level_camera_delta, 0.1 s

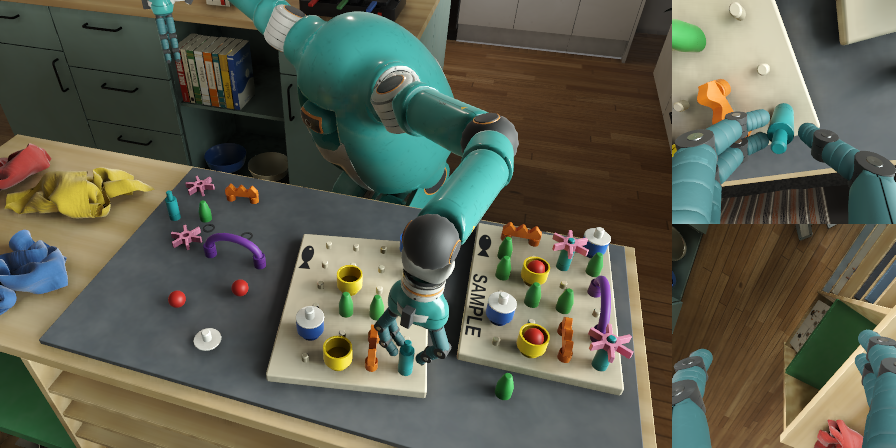R -447 603 1441, 0 100 -1, 28 -1 -96, 126, tips 0 -75 146, 12 74 147, -12 74 147. L 103 725 543, -5 100 2, 83 5 -55, 25, tips 0 22 145, 12 -21 146, -12 -21 146. Base. Camera 1661, -1 65 76, 100 2 0

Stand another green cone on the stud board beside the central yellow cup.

R500500500 L500473500500500500506t500504501i500497501m500497500
